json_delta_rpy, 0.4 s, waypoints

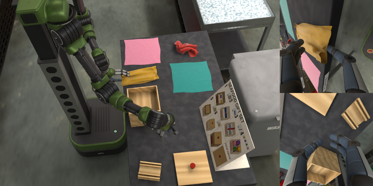R 510 -572 199, 0 0 -100, -81 -58 -1, 18, tips 0 -18 146, 12 17 147, -12 17 147. L 274 -31 9, 71 0 -71, -71 -1 -71, 57, tips 0 9 146, 12 -66 147, -12 -65 147. Base. Camera 404 -1271 1566, -1 58 -81, 99 -8 -7

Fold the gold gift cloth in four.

{"right": {"position": {"x": 0.1, "y": 0.0, "z": -0.1}, "thumb": {"thumb_x": 0.0, "thumb_y": -0.2, "thumb_z": 0.1}, "index": {"index_x": 0.0, "index_y": -0.1, "index_z": 0.0}, "middle": {"middle_x": 0.0, "middle_y": 0.3, "middle_z": 0.1}}, "left": {"position": {"x": 4.4, "y": -0.4, "z": 9.8}, "rotation": {"roll": 0.0, "pitch": -0.1, "yaw": 0.0}, "grip": 0.44, "thumb": {"thumb_x": 0.0, "thumb_y": -1.6, "thumb_z": -1.4}, "index": {"index_x": 0.0, "index_y": 0.0, "index_z": -0.5}, "middle": {"middle_x": 0.0, "middle_y": 0.0, "middle_z": -0.5}}, "base": {"forward": 0.2, "left": 0.0, "turn_left": 0.0}}
